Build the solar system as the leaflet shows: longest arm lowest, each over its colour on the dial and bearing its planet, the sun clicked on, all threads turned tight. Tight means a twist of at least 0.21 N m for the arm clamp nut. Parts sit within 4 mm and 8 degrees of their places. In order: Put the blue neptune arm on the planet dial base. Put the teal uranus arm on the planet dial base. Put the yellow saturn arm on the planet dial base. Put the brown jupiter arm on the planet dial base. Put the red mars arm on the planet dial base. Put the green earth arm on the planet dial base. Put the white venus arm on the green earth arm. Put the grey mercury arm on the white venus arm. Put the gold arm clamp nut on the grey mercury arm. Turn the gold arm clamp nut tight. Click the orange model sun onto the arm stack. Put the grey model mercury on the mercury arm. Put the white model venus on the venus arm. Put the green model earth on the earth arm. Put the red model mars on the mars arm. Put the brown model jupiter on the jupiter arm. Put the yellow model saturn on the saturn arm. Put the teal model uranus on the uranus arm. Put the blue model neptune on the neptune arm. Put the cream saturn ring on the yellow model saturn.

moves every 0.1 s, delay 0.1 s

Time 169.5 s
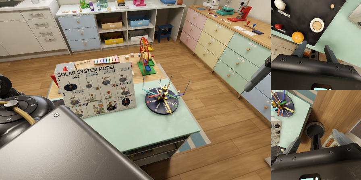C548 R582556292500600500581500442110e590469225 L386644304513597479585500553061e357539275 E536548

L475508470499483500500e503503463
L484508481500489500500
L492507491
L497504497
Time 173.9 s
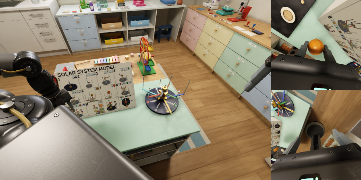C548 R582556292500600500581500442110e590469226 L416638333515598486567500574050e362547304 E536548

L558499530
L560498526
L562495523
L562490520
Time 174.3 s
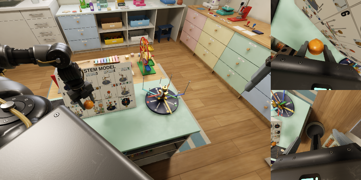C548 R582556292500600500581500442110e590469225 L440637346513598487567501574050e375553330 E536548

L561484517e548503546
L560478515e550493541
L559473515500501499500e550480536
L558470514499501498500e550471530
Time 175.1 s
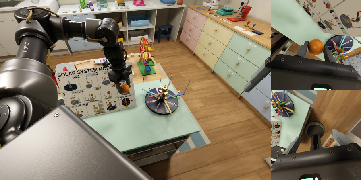C548 R582556292500600500581500442110e590469226 L490619359515598486568500573050e417541360 E536548

L563494518499500498500e559492512
L564498519499500498500
L564500519499500498500
L564500520499499498500
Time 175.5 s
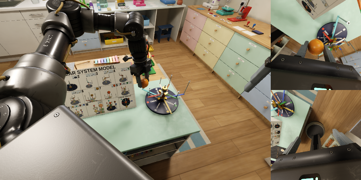C548 R582556292500600500581500442110e590469226 L516617367517597483568500573050e442536365 E536548

L562502519
L556503517500500499500
L545505514
L533506511
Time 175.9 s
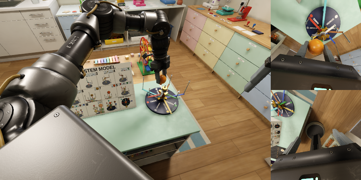C548 R582556292500600500581500442110e590469226 L540618375518597482568501573050e468537365 E536548

L518507507
L507506503
L501503501500500499500
hold
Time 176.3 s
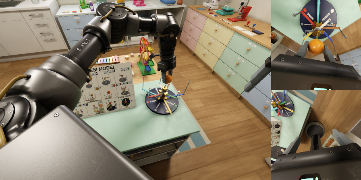C548 R582556292500600500581500442110e590469226 L547620377519597482568500574050e480539362 E536548

hold
hold
hold
L499501501
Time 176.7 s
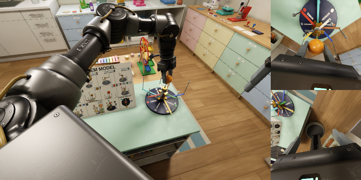C548 R582556292500600500581500442110e590469226 L547620377519596482568500573050e480539362 E536548

L498502501
L498503501
L499504501
L500504501
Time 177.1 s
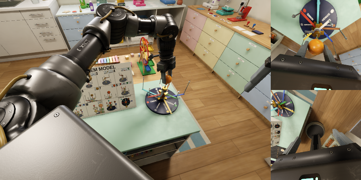C548 R582556292500600500581500442110e590469226 L547621378519596482568500573050e479540362 E536548

L500505500
L500505499
L499505499
L500504500
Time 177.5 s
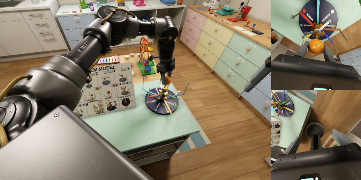C548 R582556292500600500581500442110e590469226 L547623378519597482568500573050e479541362 E536548

L500504500
L500505500
L500505500
L500504500
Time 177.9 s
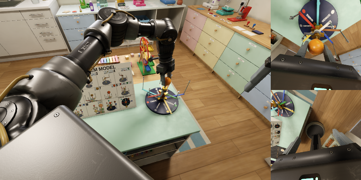C548 R582556292500600500581500442110e590469226 L547625378519597482568500573050e480543362 E536548

L500503500
L500500500
hold
hold
hold
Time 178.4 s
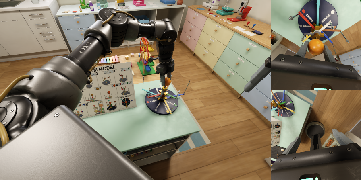C548 R582556292500600500581500442110e590469226 L547626378519597482568500573050e480543363 E536548

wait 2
L500501500
L500503500
L500505500
L500508500
L500510500
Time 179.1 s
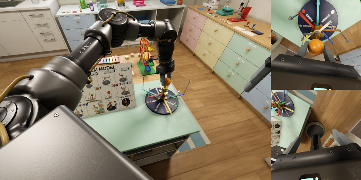C548 R582556292500600500581500442110e591469226 L547626378520596482568500573050e480543363 E536548

L500512500
hold
L500510500
L500507500
L500503500
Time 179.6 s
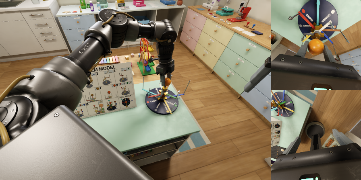C548 R582556292500600500581500442110e591469226 L547626378520596482568499573050e480544363 E536548

L500501500
L500499500
hold
L500498500
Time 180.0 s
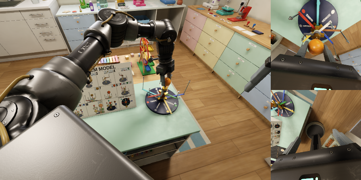C548 R582556292500600500581500442110e590469225 L547626378520596482568500573050e479543363 E536548

hold
hold
L500500500500500500500
hold
hold
hold
L500500500500500500513
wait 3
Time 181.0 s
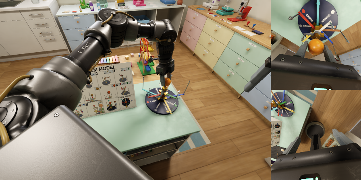C548 R582556292500600500581500442110e590469226 L547626378520596482568500573060e479543363 E536548

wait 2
L500498499
L500493500
L499486500
L495476499
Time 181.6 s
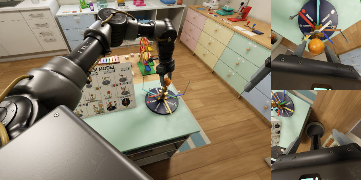C548 R582556292500600500581500442110e590469226 L547625378520596482568500573063e479543363 E536548

L488467496500499501496
L477462493500498501500e470474503
L464464490500498500493e457469503
L450472487500497500500
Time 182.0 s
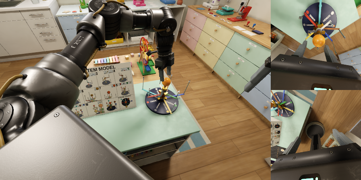C548 R582556292500600500581500442110e590469226 L542613376519597483567500574059e472535363 E536548

L440482485500496501491
L435492484500496502500e434491499
L434500483501496502492e435494495
L435508482501496502500e437501492
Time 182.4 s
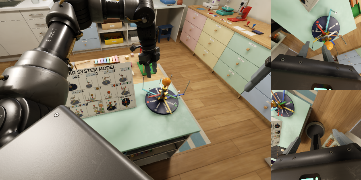C548 R582556292500600500581500442110e591469225 L519604371519597485563499578043e447528364 E536548

L438517483500496502495
L439526484500497502500
L441531485501497502500
L443535486501497503500
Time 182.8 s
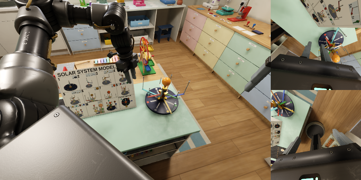C548 R582556292500600500581500442110e590469226 L493610364518598488558499581030e422532361 E536548

L443537485501496503500
L444536485500496502500
L443535485500496501500
L442530485501496501500
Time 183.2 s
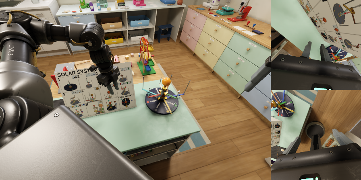C548 R582556292500600500581500442110e590469225 L469626358516598490554500584030e401543353 E536548

L439525485501495501500
L438518484500493501500
L437512482500491501500
L436506481500488500500e454516436
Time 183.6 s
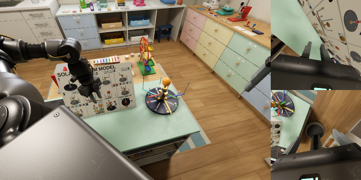C548 R582556292500600500581500442110e590469225 L445636351516598492548500588030e380553335 E536548

L436503480500486500500e460505433
L434500479500485500500e466489433
Re500499499 L435500478500485499500e474474435
L435499478499484499500e482466440
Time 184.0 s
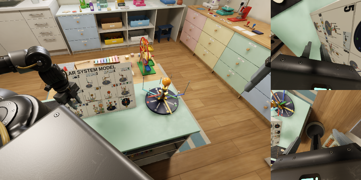C548 R582556292500600500581500442110e591469226 L418638343518598495530500595030e363556308 E536548

L437498478500484499500e488472443
L438499477500485499500e491484444
L437501474500484499500
L438503473500484498500
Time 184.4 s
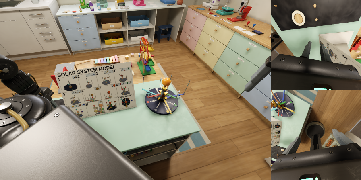C548 R582556292500600500581500442110e590469225 L392638334520598498508500600030e357545283 E536548

L439504473500485498500
L440508473500485499500e500502466
L440512472500484499500
L441515471501485499500
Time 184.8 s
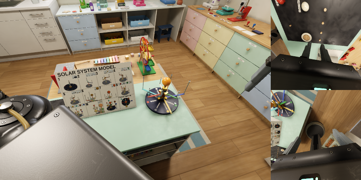C548 R582556292500600500581500442110e590469226 L366639323523597503486500599030e357543267 E536548

L441516470501485499500
L441516469500485499500
L443517470500485500500
L446517472500486500500e499521507
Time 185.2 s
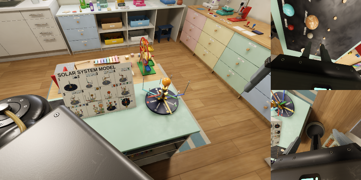C548 R582556292500600500581500442110e590469226 L341646310524597509465500594030e357547261 E536548

L452517475500487500500e499525512
L464516481500490501500
L476514487500494501500
L488510494500497501500
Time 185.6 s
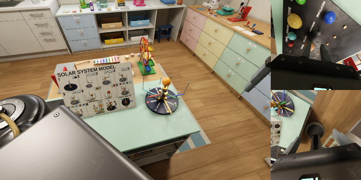C548 R582556292500600500581500442110e590469225 L322653299523596514448500586030e357555265 E536548

L496506498
L499503500
hold
hold
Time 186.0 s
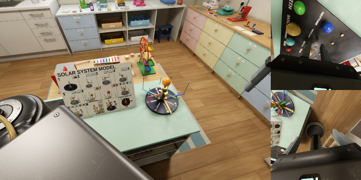C548 R582556292500600500581500442110e590469225 L318656297521597514446499584030e357559267 E536548

hold
L501504500
L501509501
L500516501
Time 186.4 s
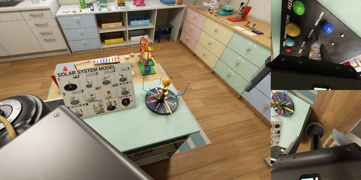C548 R582556292500600500581500442110e590469225 L318657298521597514446499584030e357559267 E536548

L500519501499500500500
L500517501
L500512501
L500505499500500500500
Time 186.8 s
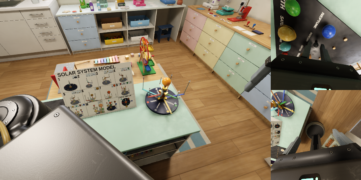C548 R582556292500600500581500442110e590469225 L319664298522597514446500584030e357565271 E536548

hold
hold
L500500500500500500478
hold
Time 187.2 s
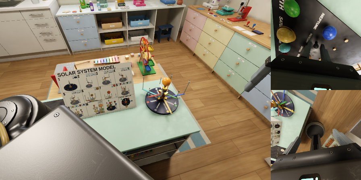C548 R582556292500600500581500442110e590469226 L318665298522597514446500584030e357566271 E536548

L500500500
hold
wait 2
L500496500
L500492500
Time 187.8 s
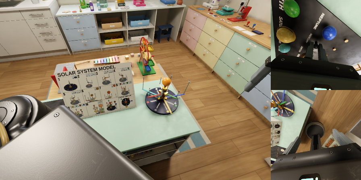C548 R582556292500600500581500442110e590469226 L319665298522597514446500584016e357566272 E536548

L502486501
L506480503
L514474507
L524470513
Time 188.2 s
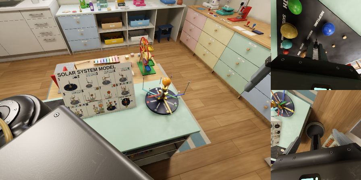C548 R582556292500600500581500442110e590469225 L319660299522597514446500584016e357561268 E536548

L535468520
L545467525
L551470528500500500500
L554474530
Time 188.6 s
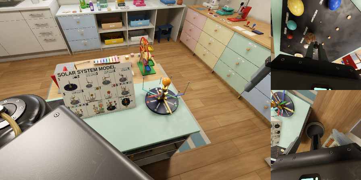C548 R582556292500600500581500442110e590469226 L333647306521597514446500584016e357551258 E536548

L558481531499500500500
L559488531499500500500
L561495531499500501500e498510513
L562499531
